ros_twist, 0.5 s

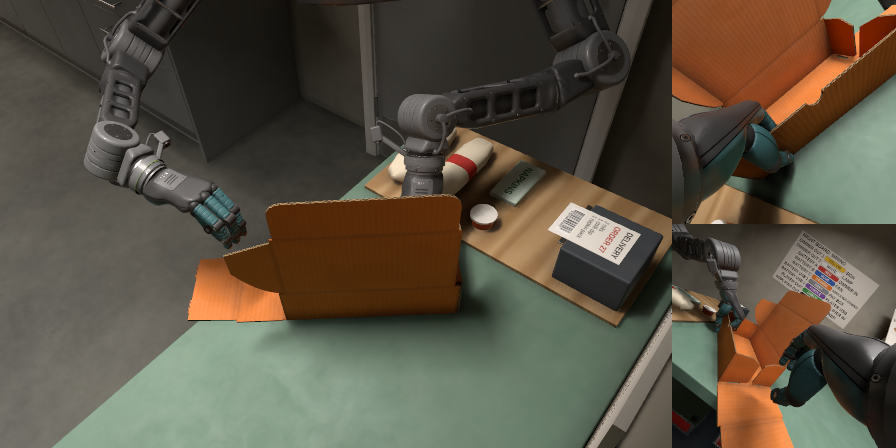R 502 -281 934, 30 44 -85, 47 71 53, 40, tips 15 19 124, 21 74 125, 4 74 125, -13 75 122. L 480 16 837, -5 0 -100, -98 18 5, 0, tips 16 -37 124, 21 -49 125, 5 -48 123, -13 -47 122. Base. Camera 1120 -81 1608, -67 -3 -74, 5 100 -8

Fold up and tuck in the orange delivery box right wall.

right_twist: {linear: {x: -0.014, y: -0.138, z: -0.045}, angular: {x: 0.12, y: -0.09, z: -0.12}}
right_gripper: {position: 0.040}
right_thumb: {thumb_x: 0.000, thumb_y: 0.000, thumb_z: 0.000}
right_index: {index_x: 0.000, index_y: 0.000, index_z: 0.000}
right_middle: {middle_x: 0.000, middle_y: 0.000, middle_z: 0.000}
right_ring: {ring_x: 0.000, ring_y: 0.000, ring_z: 0.000}
left_twist: {linear: {x: 0.000, y: 0.000, z: 0.000}, angular: {x: 0.00, y: 0.00, z: 0.00}}
left_gripper: {position: 0.000}
left_thumb: {thumb_x: 0.000, thumb_y: 0.000, thumb_z: 0.000}
left_index: {index_x: 0.000, index_y: 0.000, index_z: 0.000}
left_middle: {middle_x: 0.000, middle_y: 0.000, middle_z: 0.000}
left_ring: {ring_x: 0.000, ring_y: 0.000, ring_z: 0.000}
cmd_vel: {linear: {x: 0.000, y: 0.000}, angular: {z: 0.000}}
